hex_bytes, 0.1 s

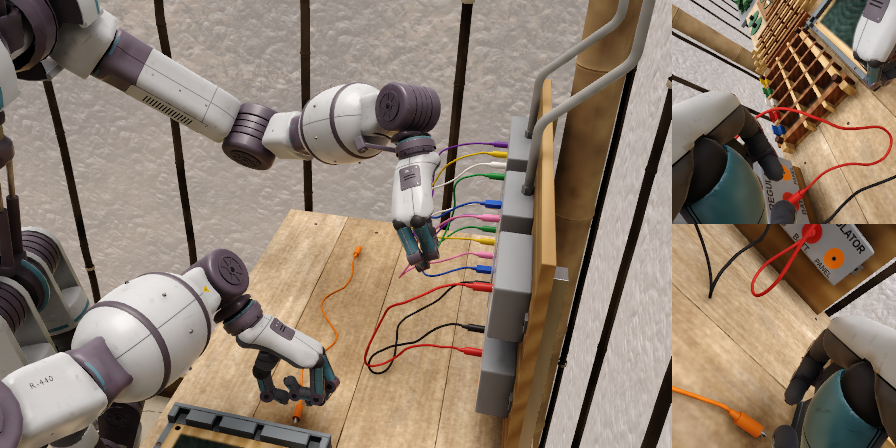R -61 829 784, 3 98 -21, 98 -6 -18, 11, tips 24 36 133, 26 81 135, 8 54 93. L 156 632 920, 36 93 -9, 20 2 98, 11, tips 24 -36 133, 26 -81 135, 8 -55 93. Base. Camera 872, 0 52 85, 100 0 0

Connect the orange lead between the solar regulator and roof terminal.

800800800800800800E8180080080080080080080080080088D88D75D7E1803787E80800800800800800800800800800800800800
